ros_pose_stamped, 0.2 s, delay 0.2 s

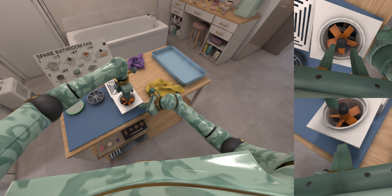R 447 -15 70, 32 71 -62, 90 -43 -2, 0. L 500 69 120, 0 0 -100, -85 -53 -1, 34. Base. Camera 110 -8 636, 57 -7 -82, -11 -99 0
right_pose: {position: {x: 0.4467, y: -0.0148, z: 0.0700}, orientation: {x: -0.764, y: -0.476, z: -0.363, w: 0.242}}
right_gripper: {position: 0.0000}
left_pose: {position: {x: 0.5003, y: 0.0693, z: 0.1204}, orientation: {x: -0.875, y: 0.485, z: -0.001, w: 0.003}}
left_gripper: {position: 0.0336}
base: {forward: 0.0000, left: 0.0000, turn_left: 0.000}

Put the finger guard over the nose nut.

right_pose: {position: {x: 0.4428, y: -0.0179, z: 0.0745}, orientation: {x: -0.764, y: -0.476, z: -0.363, w: 0.242}}
left_pose: {position: {x: 0.5023, y: 0.0741, z: 0.1265}, orientation: {x: -0.885, y: 0.466, z: -0.016, w: 0.009}}
left_gripper: {position: 0.0672}
